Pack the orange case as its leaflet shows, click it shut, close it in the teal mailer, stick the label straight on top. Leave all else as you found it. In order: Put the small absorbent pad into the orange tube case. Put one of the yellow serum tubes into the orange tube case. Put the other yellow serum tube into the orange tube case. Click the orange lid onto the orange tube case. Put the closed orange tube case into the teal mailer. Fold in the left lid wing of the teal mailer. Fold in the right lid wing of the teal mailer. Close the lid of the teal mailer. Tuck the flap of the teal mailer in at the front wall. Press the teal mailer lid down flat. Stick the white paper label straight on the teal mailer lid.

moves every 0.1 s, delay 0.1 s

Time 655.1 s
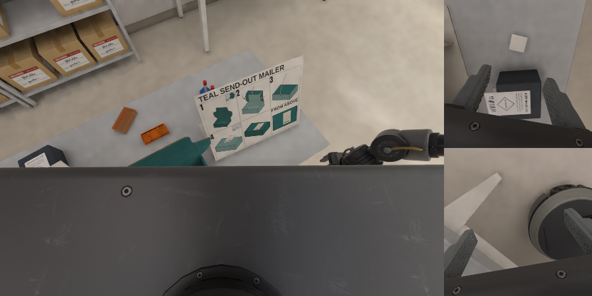C570 R608690290500600500500500400110e650573277 L294644279500600500468500595066e342549248

R500523500e500523500 L500522500e500523500
R500523500e500523500 L500523500e500524500
R500520500e501522499 L500520500e500524499
R500514500e502517498 L500515500e500520497
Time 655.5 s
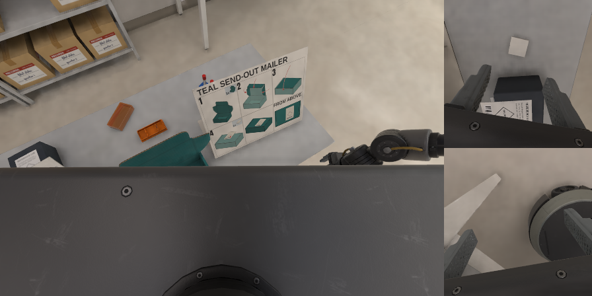C570 R608690290500600500500500400110e649573277 L294643279500600500468500595066e342549248

hold
hold
hold
hold
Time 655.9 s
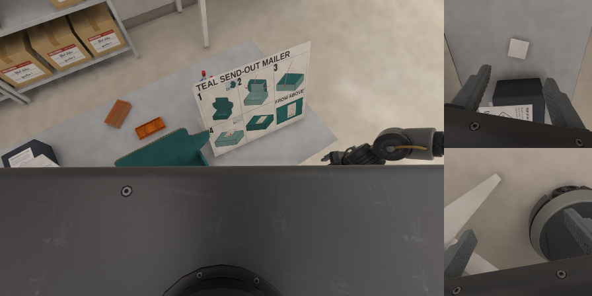C570 R608688290500600500500500400110e650573277 L294642279500600500468500595066e342550247

hold
L500502500
L500510500
L501521501
L501533501
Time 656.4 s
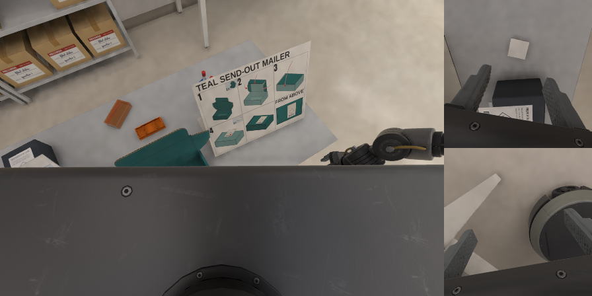C570 R608688290500600500500500400110e650573277 L294643279500600500468500595066e342550248

L501540502
L501537501500501500500
L501528500
L501514500
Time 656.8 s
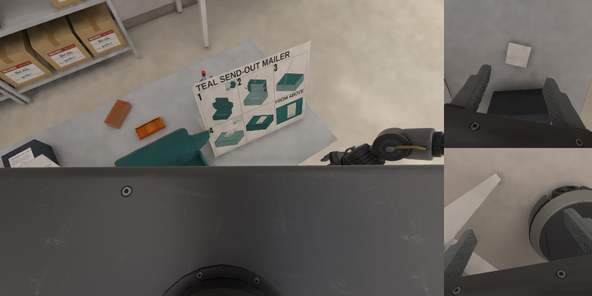C570 R608688290500600500500500400110e650573277 L294657280500600500469500595066e343554254

L501506500500500500500
L500500500
hold
hold
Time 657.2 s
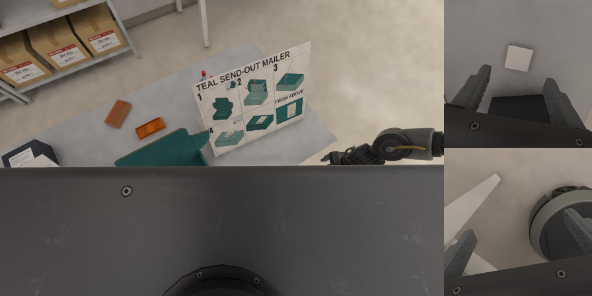C570 R608688290500600500500500400110e650573277 L294660280500600500469500595066e343556256

hold
hold
L500498500
hold
hold
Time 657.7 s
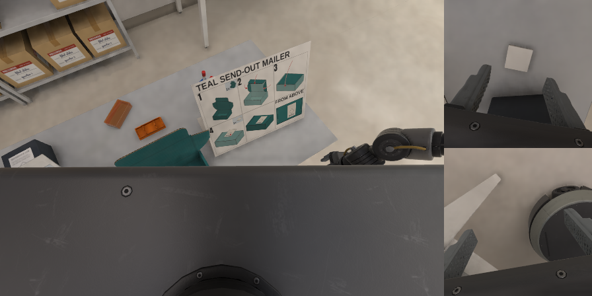C570 R608688290500600500500500400110e650573277 L294660280500600500469500595066e343556255

hold
L500512499500499500497
L500525499
L500534499500499500497
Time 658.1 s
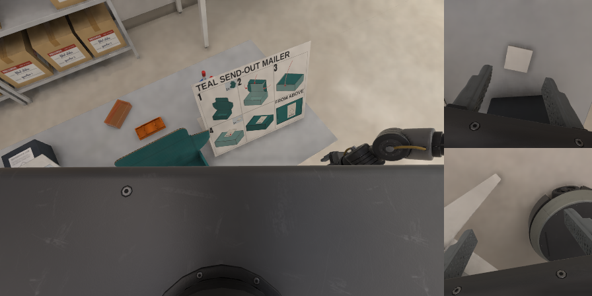C570 R608688290500600500500500400110e650573277 L294662280500600500469500595063e343556256

L499533500
L499529500500500500497
L500524500
L500514500
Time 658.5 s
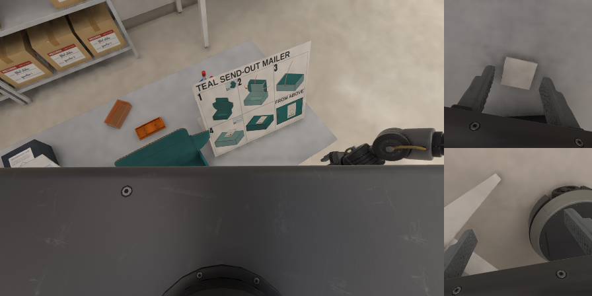C570 R608688290500600500500500400110e650573277 L294675280501600499468501595057e346566261

L500506500
hold
L500500500500500501497
hold
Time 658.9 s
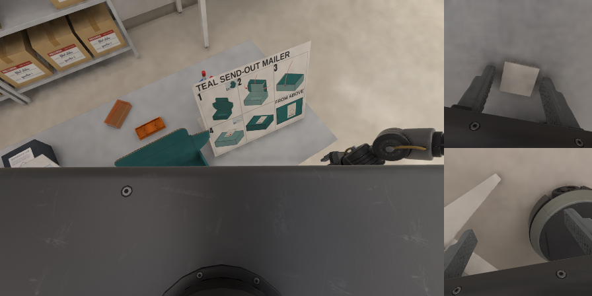C570 R608688290500600500500500400110e650573277 L294677280500600500468501595054e347570263

L500500500500500500497
hold
L500500500500500500497
hold
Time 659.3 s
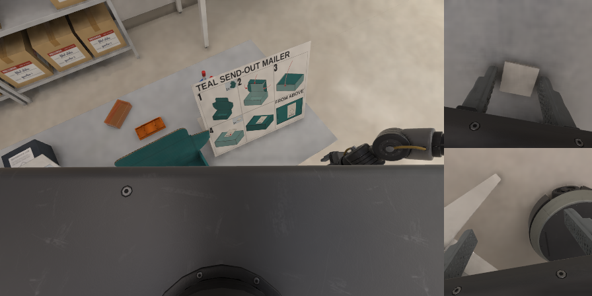C570 R608688290500600500500500400110e650573277 L294677280500600499468501595048e347570262

L500499500500500500497
hold
L500500500500500500497
hold
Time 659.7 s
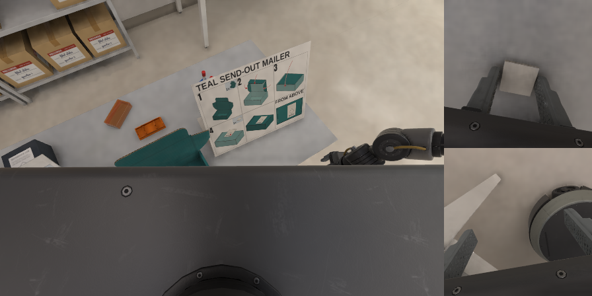C570 R608688290500600500500500400110e650573277 L294677280500600499468501595042e347570262

L501500500500500500497
hold
L500500500500500500497
hold
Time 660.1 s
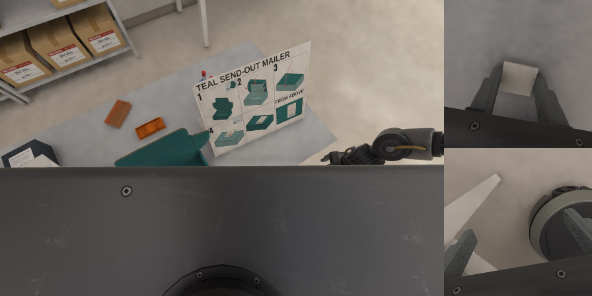C570 R608688290500600500500500400110e650573277 L294677280500600500468500595040e347570262

L500500500
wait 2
L501486500
L503471501500499500500
L510456504
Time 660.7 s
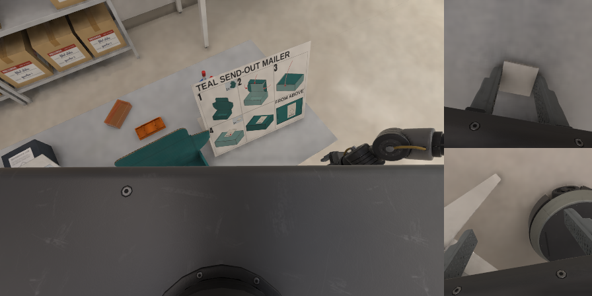C570 R608688290500600500500500400110e650573277 L294676280500600499468501595040e346568262

L521451507500498500500
L533454512500498500500
L542462516500498499500
L549477522500498499500
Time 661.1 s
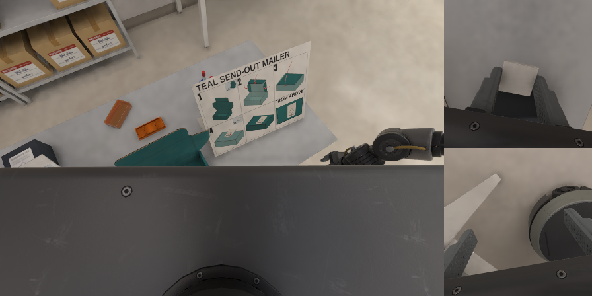C570 R608689290500600500500500400110e650573277 L301659282499600500466500594040e342553251

L553489525500497499500
L556497527
L557499527499497500500
L556499527
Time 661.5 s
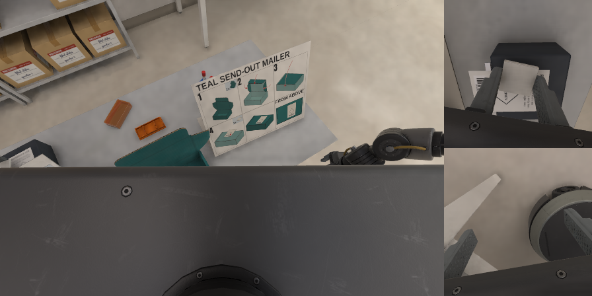C570 R608688290500600500500500400110e650573277 L320653291500600500463500593040e341550244

L556499527500497499500
L556498527
L556499527500498499500
L555499526500498500500
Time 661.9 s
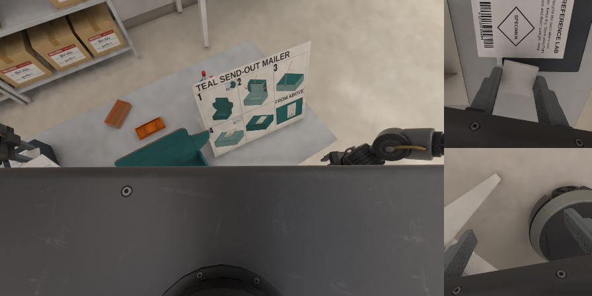C570 R608688290500600500500500400110e650573277 L342653301500600500460500592040e342551250

L555500527500497500500
L556500527500497499500e509504542
L556502528500498499500e512503546
L554504528500498500500
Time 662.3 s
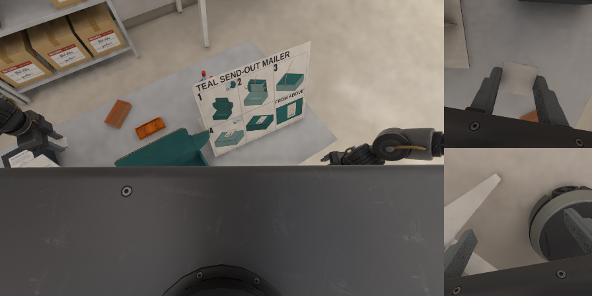C570 R608688290500600500500500400110e650573277 L363652311500600500457500590040e344552263

L555506528500498500500
L554507528500497500500
L555507528
L555507528500498499500
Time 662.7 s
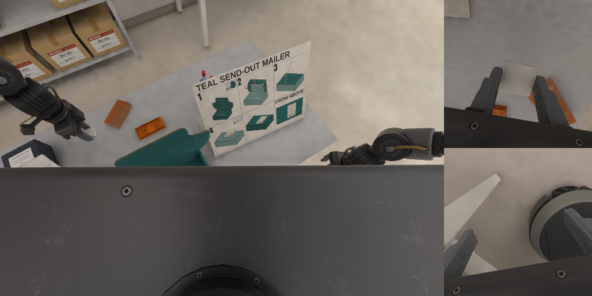C570 R608688290500600500500500400110e650573277 L384654322499600500454500589040e351555282

L554507528500498499500e533507549
L554507528500497500500e536508547
L552506528500497500500e538508544
L545506523
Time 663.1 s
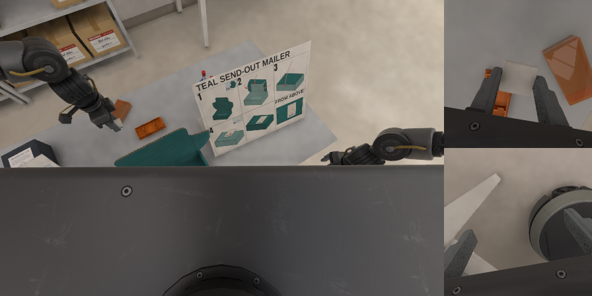C570 R608688290500600500500500400110e650573277 L405657333500600500451500587040e363558300

L533504517
L518502509501499500500
hold
hold
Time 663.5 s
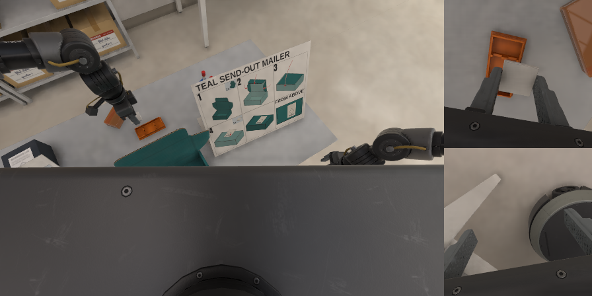C570 R608688290500600500500500400110e650573276 L418659340500600499449500586040e374561311

R500500500
hold
L503504499
L509512497
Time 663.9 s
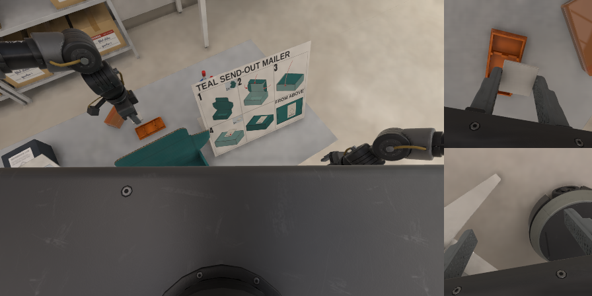C570 R608688290500600500500500400110e650573277 L419659340500600500449500586040e374561311

L514520495
L517525495
L515524496
L511521497
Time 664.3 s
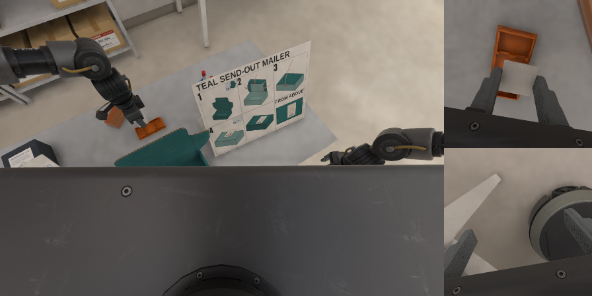C570 R608688290500600500500500400110e650573277 L423665339500600500449500586040e377566313

L505517498
L501515499
L500512499500501500510
L500507500
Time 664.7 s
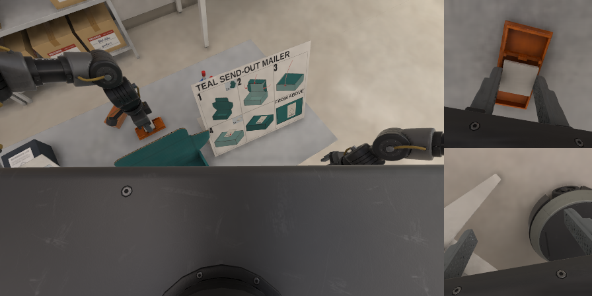C570 R608688290500600500500500400110e650573277 L426673338500600500449500586040e380571313

hold
hold
hold
hold
L501485501500500499500e496488501
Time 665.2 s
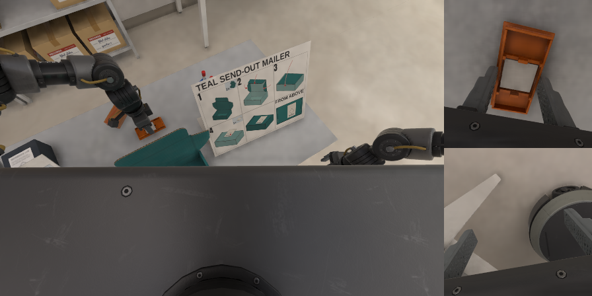C570 R608688290500600500500500400110e650573277 L426674338500600500450500586050e381572313

L504473504501500497497
L514473515504500491500
L524485524507500486500
L531494532510500482500
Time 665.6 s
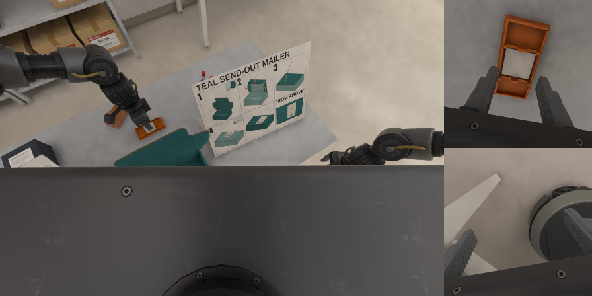C570 R608688290500600500500500400110e650573277 L428667340504600502450501587047e378568313

L532496533511500480497
L532497533511501480500
L531495533512501480497
L532495533512501480500e498513493
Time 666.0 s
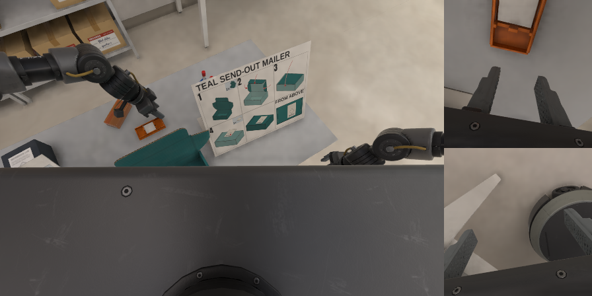C570 R608688290500600500500500400110e650573277 L440665352528595514450502587044e376571309

L531495532512500480497
L531495533511500480500
L531496533511500480497
L531495532511501481500
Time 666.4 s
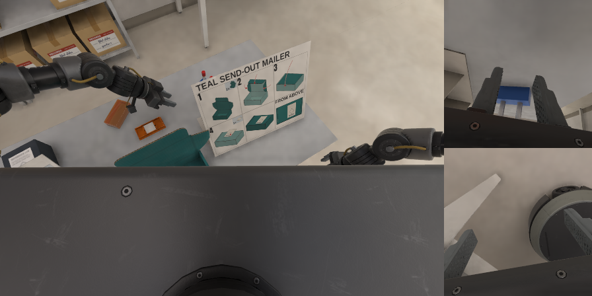C570 R608688290500600500500500400110e650573277 L452663364551581527452501587038e376577308

L532494532512501480497
L531493532512500480500
L530494530511500481500
L525495526510500484500
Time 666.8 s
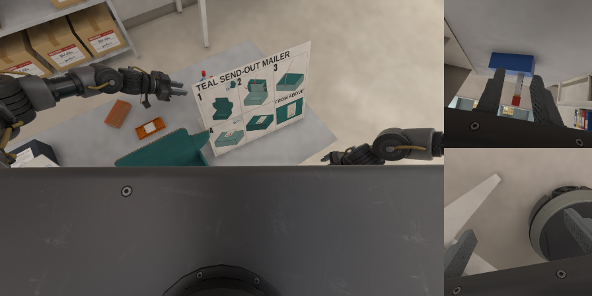C570 R608688290500600500500500400110e650573277 L464661377570562537453501588032e382586307

L519496520508500487500
L511497511505500492500
L505499504502500496497
hold
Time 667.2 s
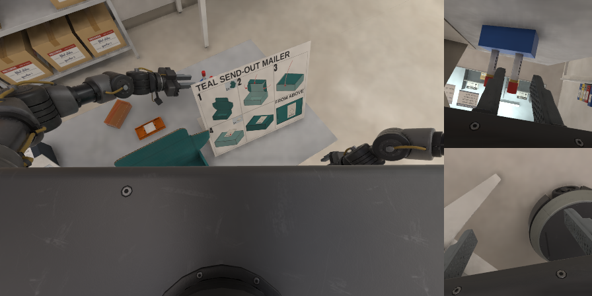C570 R608689290500600500500500400110e650573277 L471660384579544542453500589032e389594308

hold
hold
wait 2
L508504504500500500497
L516508508
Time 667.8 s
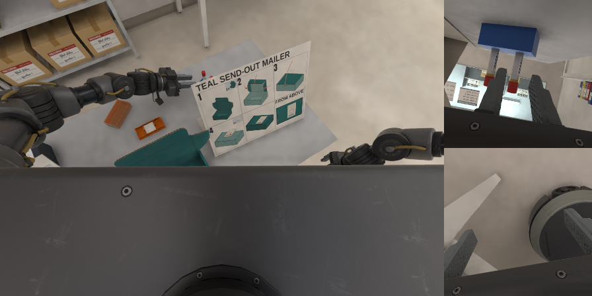C570 R608689290500600500500500400110e650573277 L472660385580544542453500588029e390595308

L522511510
L521511511
L518510510
L516508508
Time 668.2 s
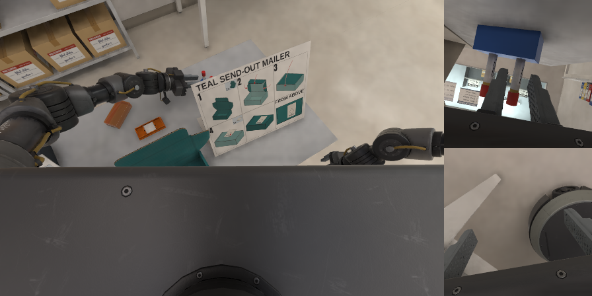C570 R608689290500600500500500400110e650573277 L478663388580544542454500589026e398598311

L509505505
L504502502
hold
L500500500500500500494
